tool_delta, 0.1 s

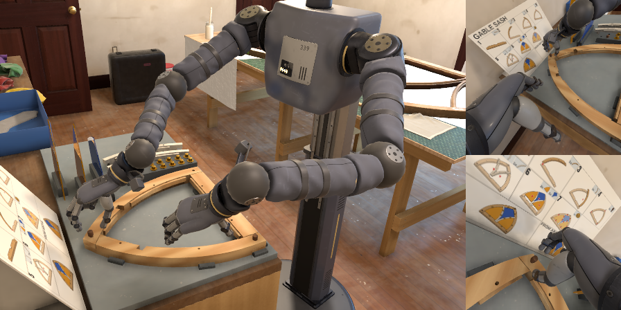R -332 680 876, -16 99 -4, -93 -16 -32, 42, tips 15 19 125, 24 75 126, 6 75 125, -10 41 66, -21 39 59. L -47 567 722, 8 93 37, 99 -4 -13, 96, tips 15 12 123, 21 -106 124, 4 -106 125, -13 -107 122, -28 -104 102. Base. Camera 761, 2 47 88, 100 -3 0

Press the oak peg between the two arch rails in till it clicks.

R502516499508500500501t500500500i500500500m500500500r500500500l500500499 L500500500 B500500500
